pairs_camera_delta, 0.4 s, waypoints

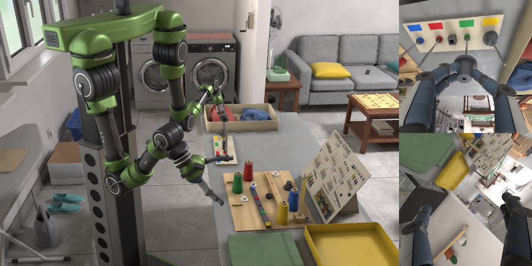R 79 150 1263, 84 34 41, 19 -91 37, 126, tips 0 -75 146, 12 74 147, -12 74 147. L 142 -103 2269, 33 87 37, 15 -44 89, 20, tips 0 19 145, 12 -17 146, -12 -19 147. Base. Camera 1932, 0 -89 -45

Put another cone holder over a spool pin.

R: position x=+0 y=+0 z=+0 rotation rx=+0.1 ry=-0.3 rz=+0.1 index index_x=+0 index_y=+0 index_z=+0 middle middle_x=+0 middle_y=+0 middle_z=+0 | L: position x=+1 y=+66 z=+34 rotation rx=+0.1 ry=-0.1 rz=-1.9 grip=-14 thumb thumb_x=+0 thumb_y=-7 thumb_z=-2 index index_x=+0 index_y=+6 index_z=-2 middle middle_x=+0 middle_y=+5 middle_z=-1 | base forward=+0 left=+0 turn_left=+0.0
